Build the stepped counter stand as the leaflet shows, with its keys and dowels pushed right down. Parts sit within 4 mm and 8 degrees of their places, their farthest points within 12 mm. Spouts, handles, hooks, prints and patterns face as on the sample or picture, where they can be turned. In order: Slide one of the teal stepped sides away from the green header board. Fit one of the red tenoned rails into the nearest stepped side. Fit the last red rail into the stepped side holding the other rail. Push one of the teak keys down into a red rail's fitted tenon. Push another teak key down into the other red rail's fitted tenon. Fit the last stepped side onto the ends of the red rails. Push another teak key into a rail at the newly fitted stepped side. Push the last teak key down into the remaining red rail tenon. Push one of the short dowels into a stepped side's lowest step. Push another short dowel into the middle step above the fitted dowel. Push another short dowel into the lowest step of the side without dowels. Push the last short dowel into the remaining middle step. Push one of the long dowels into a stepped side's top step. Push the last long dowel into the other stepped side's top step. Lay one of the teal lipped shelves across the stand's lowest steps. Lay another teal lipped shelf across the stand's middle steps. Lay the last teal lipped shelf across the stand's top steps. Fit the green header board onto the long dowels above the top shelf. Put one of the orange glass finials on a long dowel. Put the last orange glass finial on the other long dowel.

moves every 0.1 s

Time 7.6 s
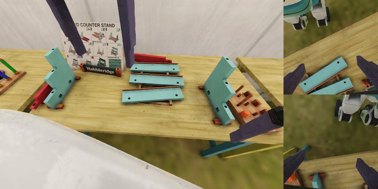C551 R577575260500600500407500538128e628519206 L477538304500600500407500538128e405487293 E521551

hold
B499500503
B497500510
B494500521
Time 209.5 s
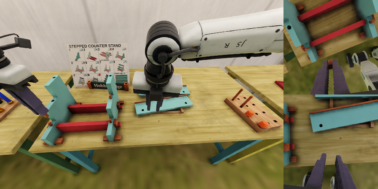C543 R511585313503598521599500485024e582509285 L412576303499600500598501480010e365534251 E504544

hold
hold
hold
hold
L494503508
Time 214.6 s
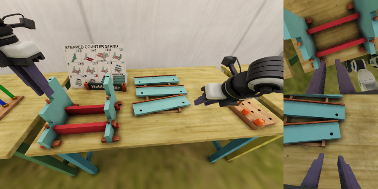C543 R572592327502587549600500496035e628526250 L412568319499600500599501490023e371530264 E503543

R550507511505499500500
R550507510505499500500
R550508509505499500500
R550508509505499499500
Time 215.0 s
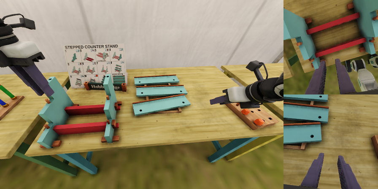C543 R594596331501583555600501498035e635534233 L412568319499600500599501490023e371530264 E503543

R550507509505499499500
R550506509504499500500
R551506509504499500500
R550506509504499500500
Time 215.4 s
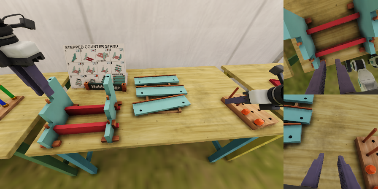C543 R616599335500580561600500500035e636539222 L412568319499600500599501490023e371530264 E503543

R550506510503499500500
R550505512503499499500
R549505513504499499500
R547506516504499500500
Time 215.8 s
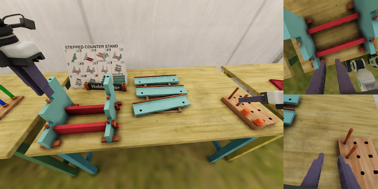C543 R638601339498576564600501502035e636540221 L412568319499600500599501490023e371530264 E503543

R545506518503499500500
R535506516502499499500e498494519 Le501500500
R524505512502500499500
R513501507
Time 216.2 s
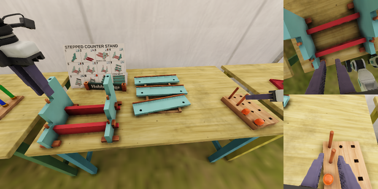C543 R652603345498574567600500503035e636538228 L412568319499600500599501490023e371530264 E503543

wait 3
R500500500
hold
hold
L501500500
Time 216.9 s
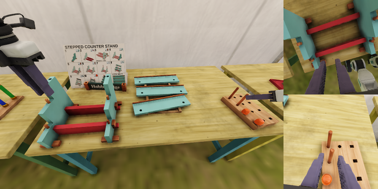C543 R652603346498574567600500503035e635538229 L412568319499600500599501490023e371530264 E503543

hold
hold
hold
R500506505
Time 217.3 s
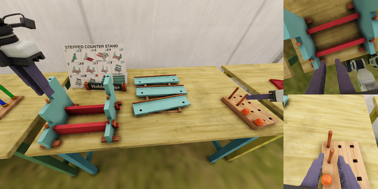C543 R652604346498574567600500503035e635538229 L412568319499600500599501490023e371530264 E503543

R500512510
R500517514
R500519515
R500516514
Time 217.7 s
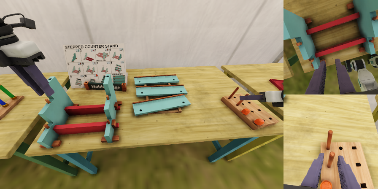C543 R652611352498575567600500503035e634538237 L412568319499600500599501490023e371530264 E503543

R500512510
R500506505
hold
hold
R500500500500500500466
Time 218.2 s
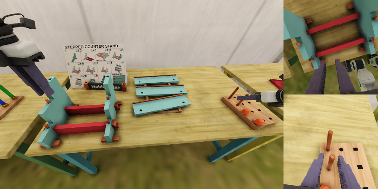C543 R652613354498574567600500503035e633539241 L412568319499600500599501490023e371530264 E503543

R500500500
hold
hold
hold
